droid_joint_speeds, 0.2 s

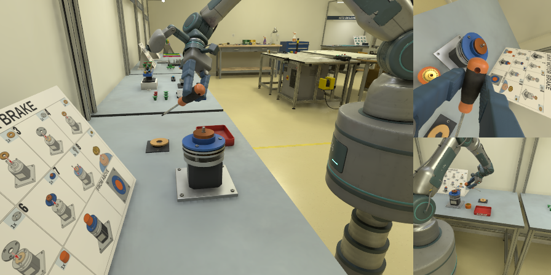R joints 6 40 90 52 70 5, 622 125 221, -5 75 -66, 64 53 55, 31. Torso joints 244. Base. Camera 437 813 376, 18 -91 -38, -98 -19 0

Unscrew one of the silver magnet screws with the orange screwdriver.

[-0.23, -0.06, 0.12, 0.77, 0.18, 0.66, 0.76, 0.000, 0.000, 0.000, 0.00]
